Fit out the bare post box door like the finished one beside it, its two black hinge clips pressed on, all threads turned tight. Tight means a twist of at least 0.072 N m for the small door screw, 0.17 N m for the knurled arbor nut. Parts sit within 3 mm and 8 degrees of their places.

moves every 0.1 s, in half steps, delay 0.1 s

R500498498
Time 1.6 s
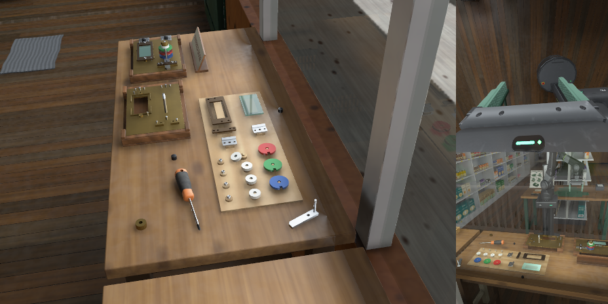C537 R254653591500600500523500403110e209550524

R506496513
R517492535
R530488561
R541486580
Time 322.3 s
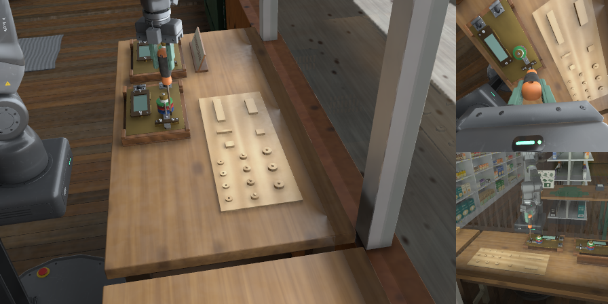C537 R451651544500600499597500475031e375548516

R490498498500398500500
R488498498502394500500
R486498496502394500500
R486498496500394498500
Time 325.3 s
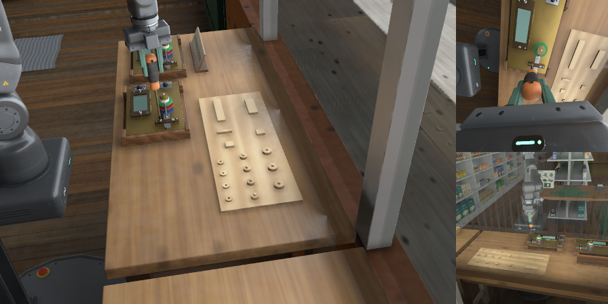C537 R444655543500600500595500531031e371547514

R496504497500620502500
R496504499500620502500
R496504499500620500500
R496504499500620500500
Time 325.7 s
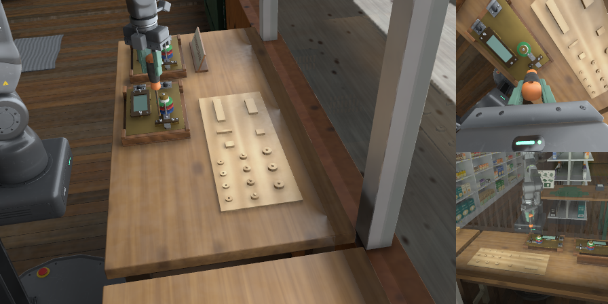C537 R443655543500600500584500446031e370547514

R498506500500620502500
R498506502500620502500
R498506502500620500500
R498506502500620500500
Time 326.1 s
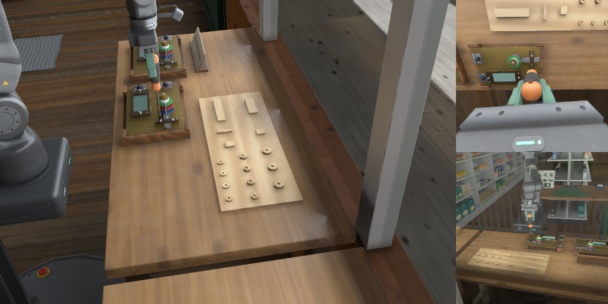C537 R443655543500600500511500401031e370547514

R498506500502620502500
R500506500502620502500
R500506502500620500500
R500506502500620500500
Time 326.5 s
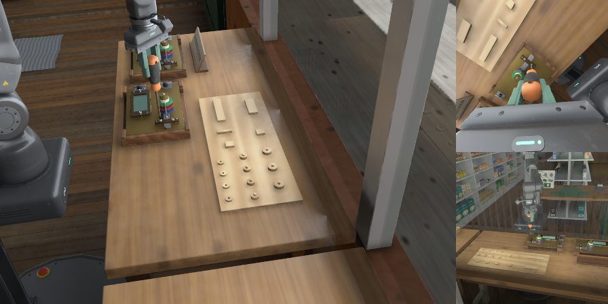C537 R443655544500600500430500429031e370547514

R500506500500620500500
R502506500502620502500
R502506498502620502500
R500506498500620500500
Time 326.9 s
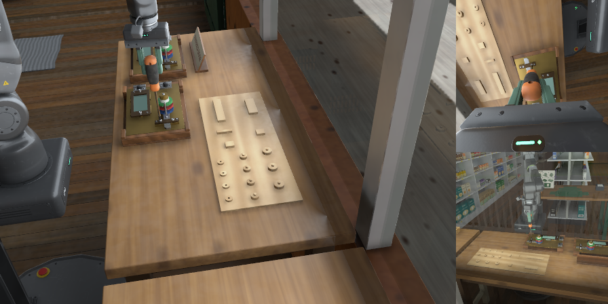C537 R444655544500600500400500509031e371547514

R500504500500610500500
R500498500500564500500
R498492500500510500500
R498490500500452500500
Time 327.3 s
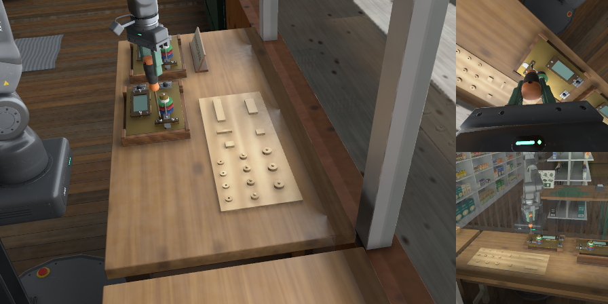C537 R444655544500600500423500564031e371547514

R498494500500408500500
R498498498500390500500
R496500497500386500500
R496498497500386500500
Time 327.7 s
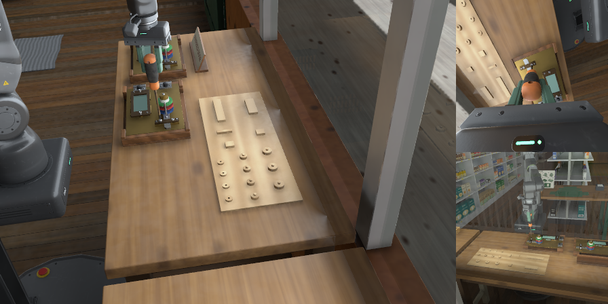C537 R443654544500600500400500503031e370547514

R496498497500386500500
R496500497500386500500
R498500498500386500500
R498498498500386500500
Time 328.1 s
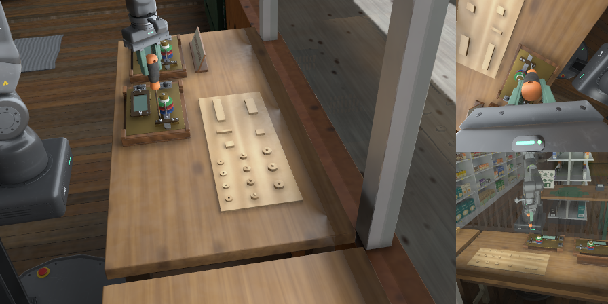C537 R443654544500600500432500427031e370547513

R499498496500386500500
R499500496500386500500
R500500498500386500500
R500498498500386500500
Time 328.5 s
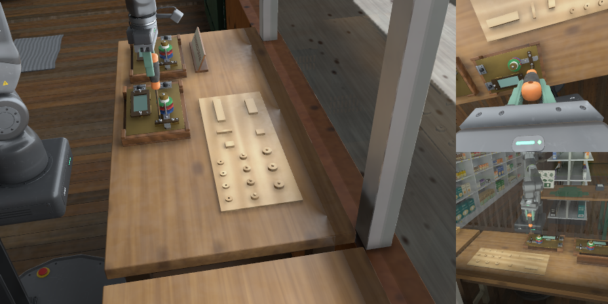C537 R443654543500600501510501401031e370547513

R501498496498386500500
R501498496500384498500
R500500498500384500500
R500500498500386500500
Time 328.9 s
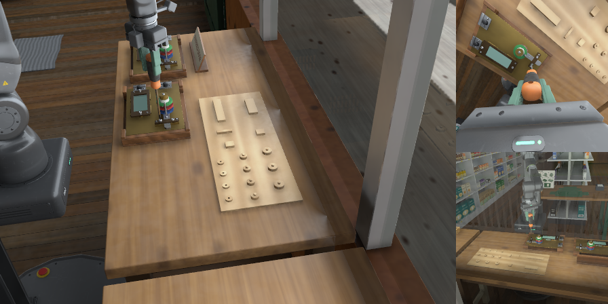C537 R443654543500600501582500443031e370547513

R502500500500386500500
R502498500500386498500
R500498500500386498500
R500498500500386500500
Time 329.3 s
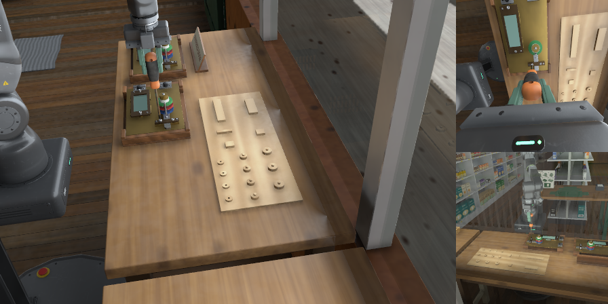C537 R444654543500600500597500524031e370547513

R500500500500394500500
R500506500500432500500
R500512500
hold
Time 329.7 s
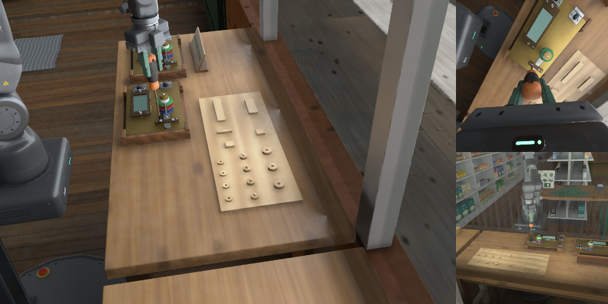C537 R444655543500600500565500576031e371547514

R498506500500500500500
hold
hold
R498506498500548500500
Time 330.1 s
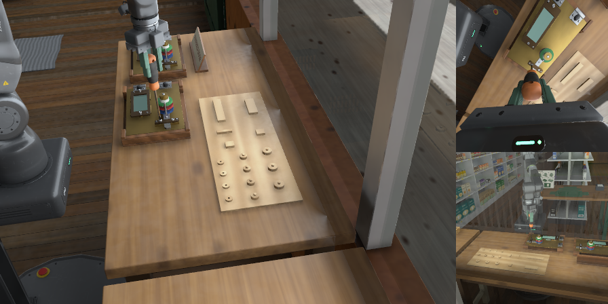C537 R444655543500600500564500576031e371547514

R498506498500596500500
R496506497502616500500
R496506497500618500500
R496506497500618500500
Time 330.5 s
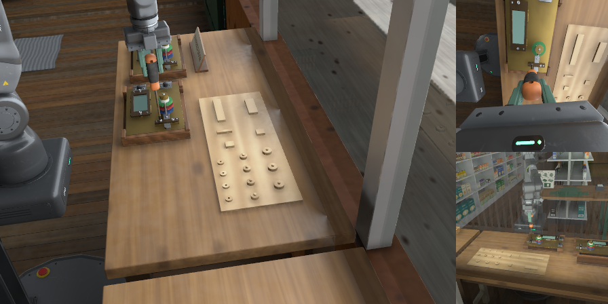C537 R444655543501600500598499521031e371547514

R496506499500618502500
R496506499500618502500
R496506499500618500500
R496506499502618500500
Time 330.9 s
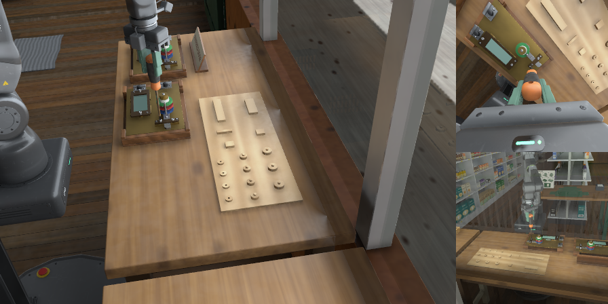C537 R443655543501600500579500439031e371547514

R498506500502618502500
R498506502500618502500
R498506502500618502500
R498506500500618500500
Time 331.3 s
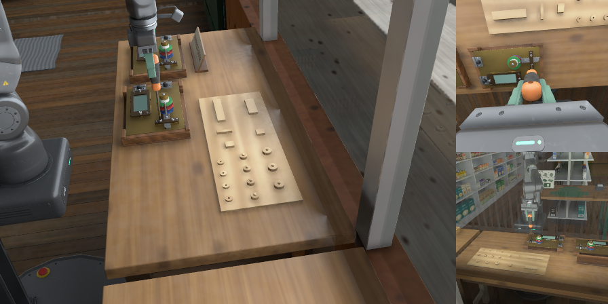C537 R443655543501600500505500400031e370547514

R498506500502618500500
R500506500502618500500
R500506502500618502500
R500506502500618502500
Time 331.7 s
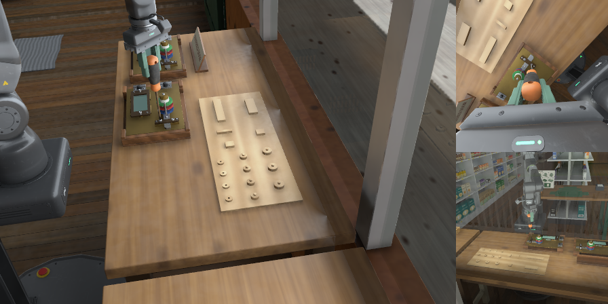C537 R443655544501600500428501431031e370547514

R500506500502618500500
R500506498502618500500
R500506498502618500500
R500508500502618502500
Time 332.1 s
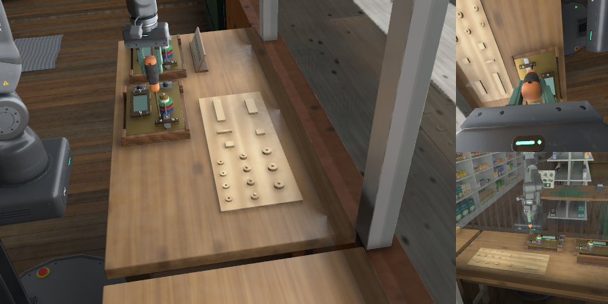C537 R443655544501600500400501510031e371547514

R500506498500610502500
R500500500500566500500
R498494500500510500500
R498492500500452500500
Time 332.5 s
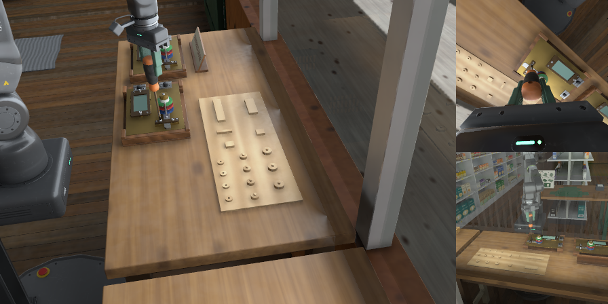C537 R444655544501600500423501564031e371547514

R498494500502410500500
R498498498500390500500
R496498497500386500500
R496498499500386500500
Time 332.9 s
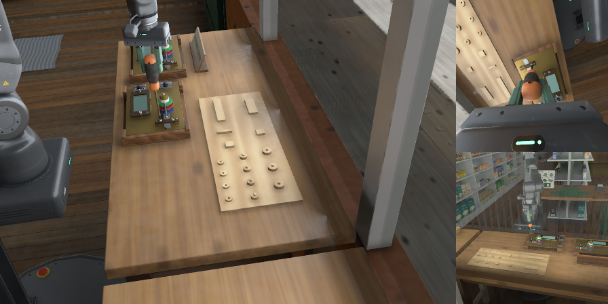C537 R443654544500600500400500503031e370547514

R496500497500386500500
R496500497500386500500
R498498498500386500500
R499498496500386500500
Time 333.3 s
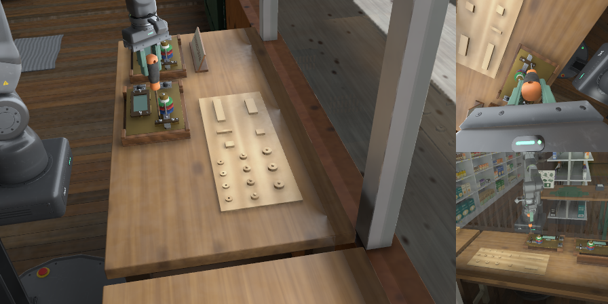C537 R443654544500600500432500427031e370547513

R499500496500386500500
R499500496500386500500
R500500498500384500500
R500498498500384498500
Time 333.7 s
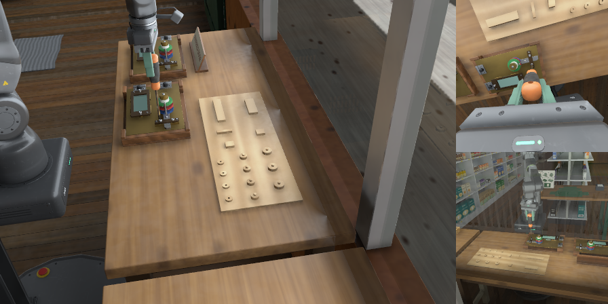C537 R443654543500600500510500401031e370547513

R500498498500386498500
R501498496500386500500
R500500498498386500500
R500500498500386498500
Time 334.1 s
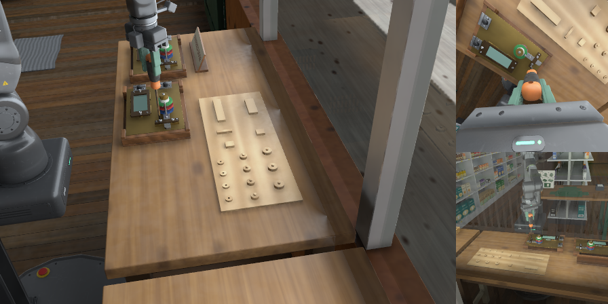C537 R443654543500600500582500443031e370547513

R500498500500386500500
R502498498500386500500
R502500500500386500500
R502500500500386498500
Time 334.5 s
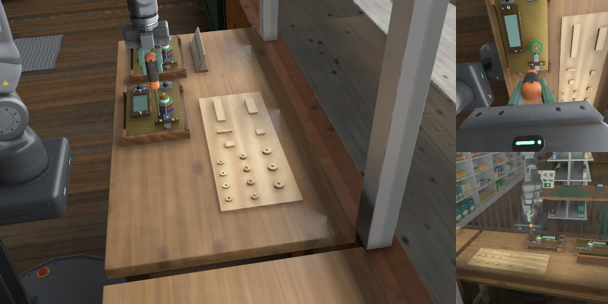C537 R444654543500600500597500524031e371547514

R500500500500392498500
R500504500500432500500
R498510500500476500500
R498510500
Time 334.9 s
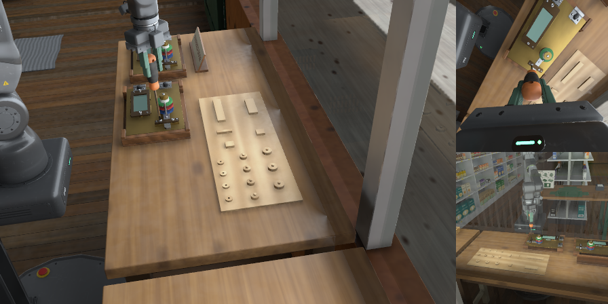C537 R444655543500600500565500576031e371547514

hold
hold
R498508498500548500500
R498508498500596500500
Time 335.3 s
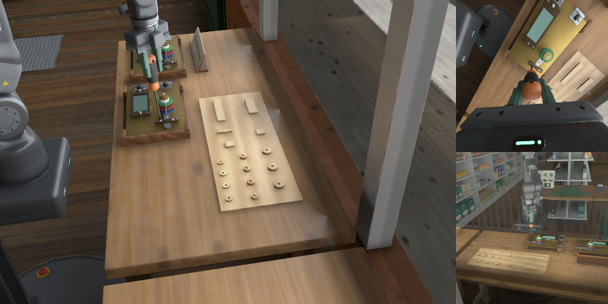C537 R444655543500600500568500574031e371547514

R498508498500616500500
R496508497500618502500
R496508497500618500500
R496508497500618500500
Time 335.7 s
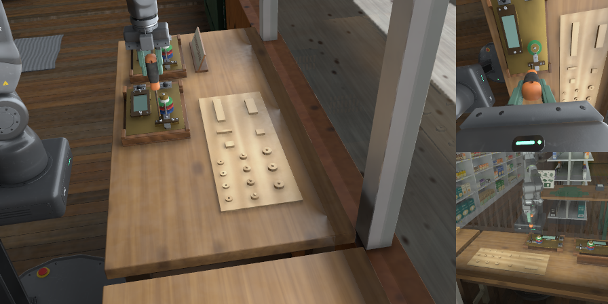C537 R444655543500600500600500499031e371547514

R496508499500618500500
R496508499500618502500
R498508500500618502500
R498508500500618502500
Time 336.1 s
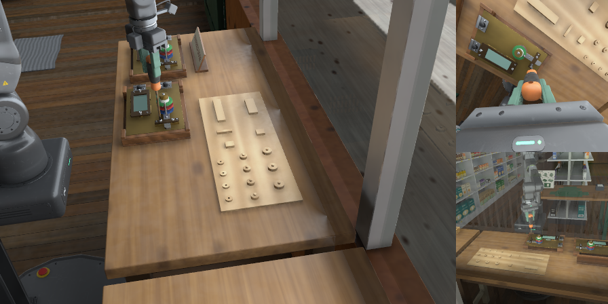C537 R443655543501600500564500423031e370547514

R496508499500618500500
R496508501500618500500
R498508502500618500500
R500508500502618502500
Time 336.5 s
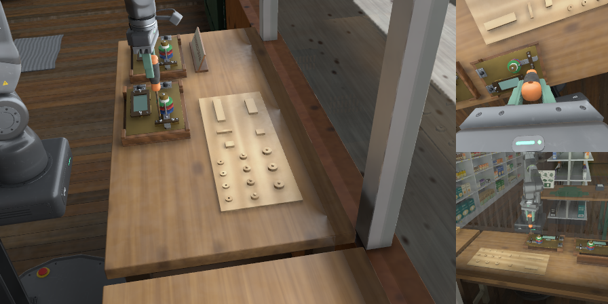C537 R443655543501600500484500401031e370547514

R500508500502618502500
R500508500502618502500
R500508502500618500500
R500508500500618500500
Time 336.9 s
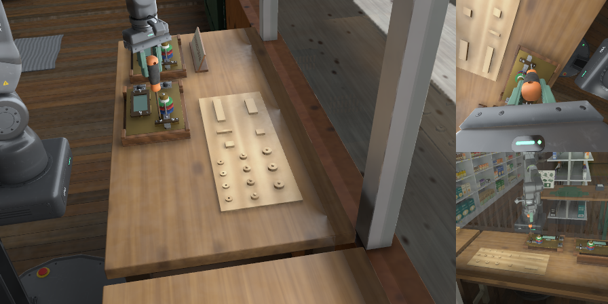C537 R443655544500600500415500448031e371547514

R500508500502618500500
R500508498502618500500
R500508498502618502500
R500506498502610502500
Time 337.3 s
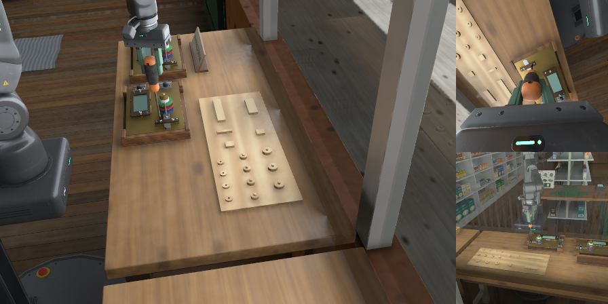C537 R443655544501600500405501531031e371547514

R500500500500566500500
R498494500500510500500
R498494500500452500500
R496496499500408500500
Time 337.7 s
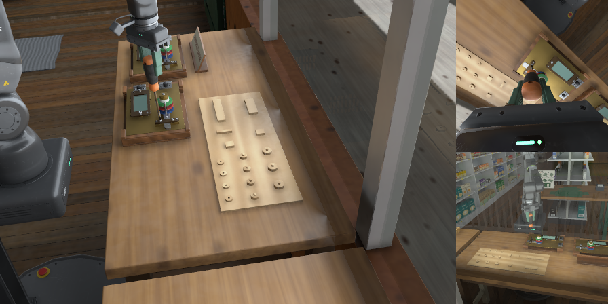C537 R444654544500600500419500559031e371547514

R496498499500390500500
R496498497500386500500
R498498498500386500500
R498498498500386500500
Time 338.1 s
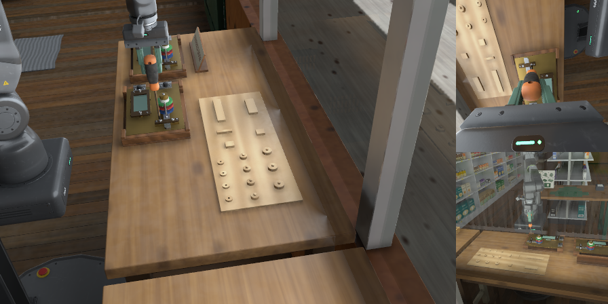C537 R443654544500600500402500481031e370547514

R496500497500386500500
R496500497500386500500
R498500498500386500500
R499498496500386500500
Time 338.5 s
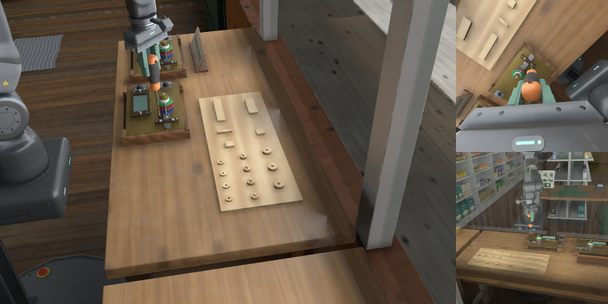C537 R443654544500600500449501414031e370547513

R499498496500386500500
R501498496500386500500
R500500498500386500500
R500500498500386498500
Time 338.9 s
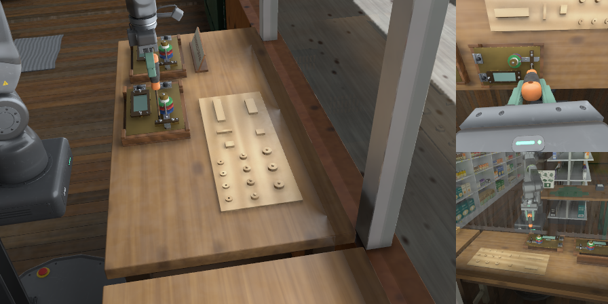C537 R443654543500600501531501405031e370547513

R500500498500384498500
R500498498498384500500
R502498498498386500500
R502498498500386500500
